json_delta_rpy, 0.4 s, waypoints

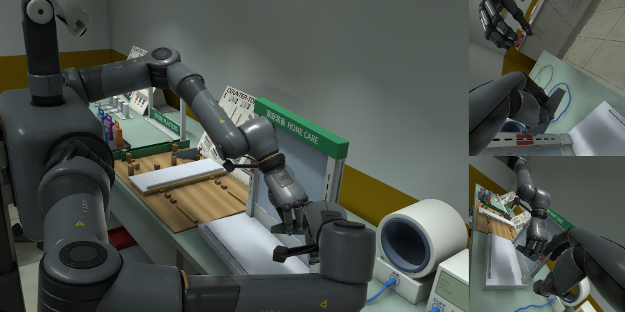R 416 -433 289, 28 41 -87, 48 72 50, 50, tips 17 13 124, 27 80 125, 6 80 125, -16 80 121. L 494 -273 205, 28 -5 -96, 6 100 -3, 0, tips 17 -41 123, 24 -54 125, 6 -54 124, -13 -53 121. Base. Camera -79 -957 764, 47 78 -41, 87 -50 5

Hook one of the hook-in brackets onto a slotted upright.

{"right": {"position": {"x": 0.0, "y": 0.4, "z": 0.1}, "thumb": {"thumb_x": 0.0, "thumb_y": 0.1, "thumb_z": 0.0}, "index": {"index_x": 0.1, "index_y": 0.1, "index_z": -0.5}, "middle": {"middle_x": 0.0, "middle_y": -0.1, "middle_z": 0.0}, "ring": {"ring_x": 0.4, "ring_y": 0.2, "ring_z": 0.0}}, "left": {"position": {"x": 11.9, "y": 2.8, "z": 0.7}, "rotation": {"roll": -1.0, "pitch": -0.1, "yaw": -0.8}, "thumb": {"thumb_x": 6.5, "thumb_y": -33.9, "thumb_z": -18.0}, "index": {"index_x": -2.0, "index_y": 23.9, "index_z": -12.0}, "middle": {"middle_x": 0.0, "middle_y": 9.0, "middle_z": -5.0}, "ring": {"ring_x": 0.0, "ring_y": 3.4, "ring_z": -1.4}}, "base": {"forward": 0.1, "left": 0.0, "turn_left": 0.0}}
